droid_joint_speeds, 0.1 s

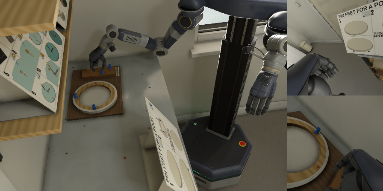R joints 89 40 -37 83 32 -78 -9, 355 -642 102, 1 0 -100, 79 -62 0, 22, tips 15 21 124, 15 73 126, 6 44 74, -10 40 66, -21 39 59. L joints 50 73 -44 119 60 -115 42, 433 230 322, 0 0 -100, -100 0 0, 45, tips 15 -17 124, 21 -77 125, 4 -77 125, -13 -77 121, -27 -79 109. Torso joints 588. Base. Camera 1242 324 1088, -58 -43 -69, -55 83 -5

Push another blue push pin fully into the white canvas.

[0.09, -0.09, 0.44, -0.18, 0.04, -0.04, -0.59, 0.76, 0.000, 0.000, 0.000, 0.000, 0.000, 0.000, 0.000, 0.000, 0.000, 0.000, 0.000, 0.000, 0.000, 0.000, 0.000, -0.01, 0.01, 0.01, -0.02, 0.00, 0.00, 0.00, 0.53, 0.000, 0.000, 0.000, 0.000, 0.000, 0.000, 0.000, 0.000, 0.000, 0.000, 0.000, 0.000, 0.000, 0.000, 0.000, -0.004, 0.000, 0.000, 0.00]
